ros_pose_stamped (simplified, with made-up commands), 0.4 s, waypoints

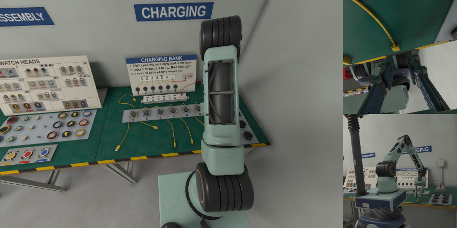R 285 -131 44, -76 -2 -65, 3 -100 0, 26. Base. Camera -6 127 651, 60 -7 -79, -11 -99 0
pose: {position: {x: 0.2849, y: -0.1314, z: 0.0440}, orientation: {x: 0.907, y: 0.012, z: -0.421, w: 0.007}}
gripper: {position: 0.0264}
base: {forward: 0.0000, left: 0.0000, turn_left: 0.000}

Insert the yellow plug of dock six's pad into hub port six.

pose: {position: {x: 0.2861, y: -0.1279, z: 0.0214}, orientation: {x: 0.907, y: 0.000, z: -0.421, w: 0.001}}
gripper: {position: 0.0257}
base: {forward: -0.0001, left: 0.0001, turn_left: 0.000}
